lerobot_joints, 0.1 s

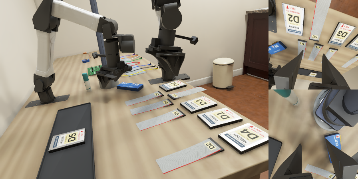R joints 76 23 93 68 86 29, 101 11 832, -9 -7 -99, -73 68 2, 75. L joints 11 -16 120 71 77 -65, 260 261 889, 5 -24 -97, 97 23 -1, 60. Camera 876 78 1104, -92 5 -39, 11 98 -15
{"right_j1.pos": 76.4, "right_j2.pos": 23.4, "right_j3.pos": 93.4, "right_j4.pos": 68.1, "right_j5.pos": 86.1, "right_j6.pos": 29.4, "right_grip.pos": 100, "left_j1.pos": 10.9, "left_j2.pos": -16.3, "left_j3.pos": 120.0, "left_j4.pos": 70.7, "left_j5.pos": 76.9, "left_j6.pos": -65.2, "left_grip.pos": 79}

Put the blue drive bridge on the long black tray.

{"right_j1.pos": 76.5, "right_j2.pos": 23.7, "right_j3.pos": 93.3, "right_j4.pos": 68.2, "right_j5.pos": 85.9, "right_j6.pos": 29.5, "right_grip.pos": 100, "left_j1.pos": 10.9, "left_j2.pos": -16.1, "left_j3.pos": 119.8, "left_j4.pos": 70.8, "left_j5.pos": 76.9, "left_j6.pos": -65.3, "left_grip.pos": 79}
